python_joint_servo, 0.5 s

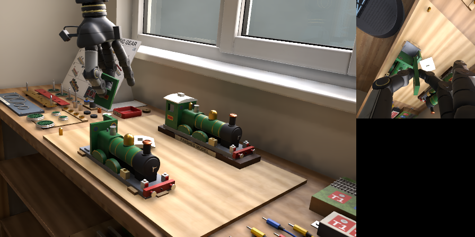R joints 5 16 25 133 -28 30 -2, 524 117 188, 12 -8 -99, 71 70 2, 3, tips 0 -15 175, 30 102 174, 0 12 177, -30 98 176. Torso joints 478. Camera 260 -745 397, 47 83 -30, 88 -47 7
arm.servo_j([0.079, 0.287, 0.436, 2.315, -0.481, 0.532, -0.028])
arm.gripper.move(0.003)
arm.move_thumb(0.000, -0.015, 0.175)
arm.move_index(0.030, 0.102, 0.174)
arm.move_middle(0.000, 0.012, 0.177)
arm.move_ring(-0.030, 0.098, 0.176)
torso.move(0.478)

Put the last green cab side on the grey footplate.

arm.servo_j([-0.262, 0.310, 0.210, 2.407, -0.767, 0.539, 0.761])
arm.gripper.move(0.000)
arm.move_thumb(0.000, -0.002, 0.170)
arm.move_index(0.030, 0.108, 0.171)
arm.move_middle(0.000, -0.007, 0.169)
